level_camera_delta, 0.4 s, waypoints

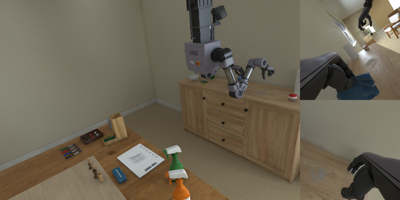R 978 650 1685, 14 98 17, 89 -20 40, 49, tips 15 15 124, 23 79 125, 5 79 125, -11 40 67, -27 38 60. L 921 743 2074, 33 90 -29, -67 44 60, 0, tips 14 -36 125, 21 -51 126, 5 -49 125, -12 -43 56, -28 -40 51. Base. Camera 1737, -6 39 92, 99 16 0

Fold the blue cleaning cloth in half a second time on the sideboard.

Rt500500500i500500500m500499500r500500500l500500500 L500500500t505465483i498520491m500514491r500500500l500500500 B500500500
